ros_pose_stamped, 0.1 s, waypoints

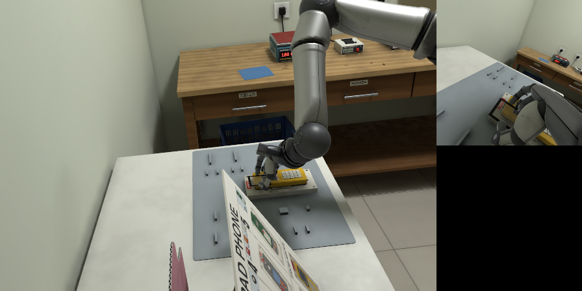R 471 -245 872, 47 -8 -88, -16 -99 0, 24, tips 14 14 91, 14 63 91, 6 38 53, -8 36 47. Base. Camera 696 491 1418, -16 -85 -50, -97 24 -9
pose: {position: {x: 0.4713, y: -0.2446, z: 0.8717}, orientation: {x: 0.966, y: -0.077, z: 0.246, w: 0.020}}
gripper: {position: 0.0238}
thumb: {thumb_x: 0.0137, thumb_y: 0.0140, thumb_z: 0.0909}
index: {index_x: 0.0138, index_y: 0.0632, index_z: 0.0915}
middle: {middle_x: 0.0056, middle_y: 0.0378, middle_z: 0.0529}
ring: {ring_x: -0.0082, ring_y: 0.0357, ring_z: 0.0470}
base: {forward: 0.0000, left: 0.0000, turn_left: 0.000}

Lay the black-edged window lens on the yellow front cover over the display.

pose: {position: {x: 0.4373, y: -0.2742, z: 0.8665}, orientation: {x: 0.970, y: -0.077, z: 0.229, w: 0.019}}
gripper: {position: 0.0084}
thumb: {thumb_x: 0.0137, thumb_y: 0.0190, thumb_z: 0.0896}
index: {index_x: 0.0145, index_y: 0.0572, index_z: 0.0897}
middle: {middle_x: 0.0056, middle_y: 0.0379, middle_z: 0.0528}
ring: {ring_x: -0.0081, ring_y: 0.0348, ring_z: 0.0479}
base: {forward: -0.0001, left: 0.0001, turn_left: 0.000}
